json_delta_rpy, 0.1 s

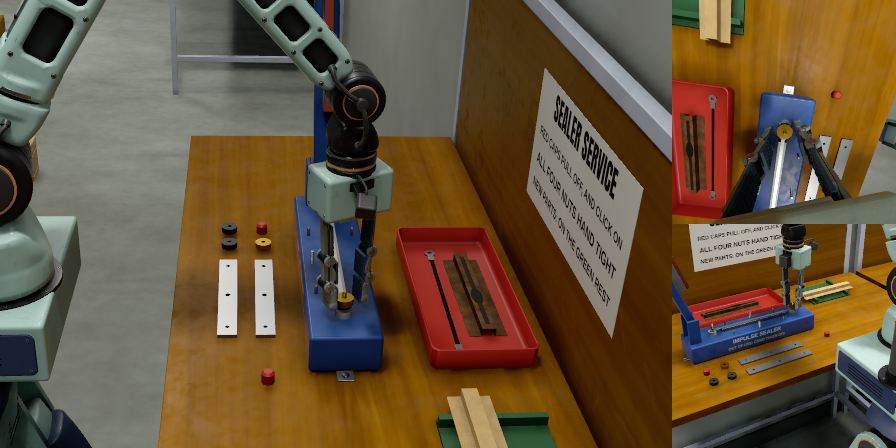R 463 67 101, 1 0 -100, -92 -39 -1, 33. Base. Camera 324 -1057 806, 9 88 -47, 100 -9 4

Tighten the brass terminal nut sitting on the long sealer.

{"arm": {"position": {"x": 0.2, "y": 0.7, "z": 0.1}, "rotation": {"roll": 0.0, "pitch": 0.0, "yaw": 12.9}}}
